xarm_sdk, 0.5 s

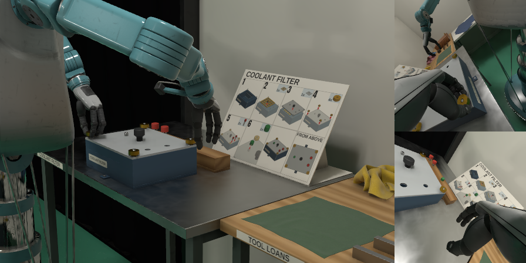R 416 -284 147, 0 0 -100, 91 41 0, 49, tips 16 15 124, 23 79 125, 6 79 125. L 302 125 109, 0 0 -100, -21 98 0, 22, tips 15 -27 124, 24 -63 125, 6 -64 125. Base. Camera -445 -1349 511, 60 76 -24, 79 -62 0
right.set_servo_cartesian([415.6, -283.8, 147.0, 180.0, -0.2, 114.2])
right.set_gripper_position(430)
right.move_thumb(15.6, 15.3, 124.2)
right.move_index(23.4, 79.0, 125.3)
right.move_middle(6.1, 78.8, 125.3)
left.set_servo_cartesian([302.4, 125.0, 108.9, 179.9, -0.2, -167.8])
left.set_gripper_position(191)
left.move_thumb(15.1, -26.9, 124.4)
left.move_index(24.0, -62.6, 125.5)
left.move_middle(5.9, -64.5, 124.7)
base.move(0.0, 0.0, 0.0)

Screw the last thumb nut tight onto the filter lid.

right.set_servo_cartesian([415.7, -283.9, 146.9, 180.0, -0.2, 114.2])
right.set_gripper_position(429)
right.move_thumb(16.1, 15.5, 124.2)
right.move_index(23.5, 79.2, 125.3)
right.move_middle(6.1, 78.9, 125.3)
left.set_servo_cartesian([302.3, 125.2, 108.9, 179.7, -0.5, -180.4])
left.set_gripper_position(58)
left.move_thumb(15.1, -43.7, 119.5)
left.move_index(22.7, -54.9, 123.3)
left.move_middle(5.8, -57.8, 122.0)
base.move(0.0, -0.1, 0.0)
